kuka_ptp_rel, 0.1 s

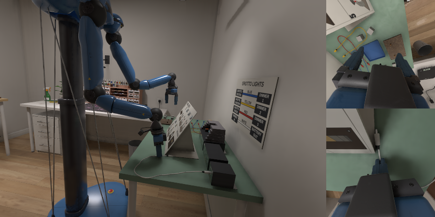R joints 5 -6 87 1 -72 -6, 425 -241 18, 16 0 -99, 1 -100 0, 3. L joints 9 21 90 1 -108 -149, 563 290 224, 6 -1 -100, -65 76 -4, 94. Torso joints 845. Base. Camera 329 -978 422, 13 97 -20, 99 -11 8

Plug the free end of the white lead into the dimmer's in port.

R: PTP_REL {A1 1.89, A2 0.06, A3 0.08, A4 0.08, A5 -0.18, A6 -0.33}
R: GRIP(0.5)
